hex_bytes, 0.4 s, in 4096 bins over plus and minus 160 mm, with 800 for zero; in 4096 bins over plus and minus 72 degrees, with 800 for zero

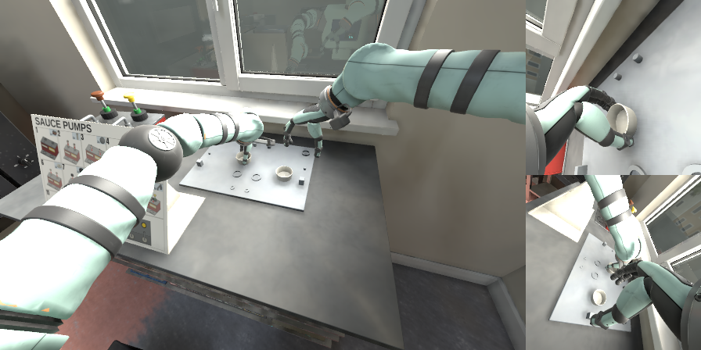R 81 288 401, 0 100 0, -76 0 65, 67, tips 13 -1 104, 20 79 105, 5 79 105. L -90 454 590, -20 98 -3, 12 -1 -99, 50, tips 13 -5 105, 20 -67 105, 6 -68 106. Base. Head 13 31. Camera 485, -3 68 73, 100 5 0

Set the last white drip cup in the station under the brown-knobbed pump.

8008008008008008002B28008008008008008008008008007E37FB75280080080095D80D7877FF7FB81A8017FF81B7F5800800800800800
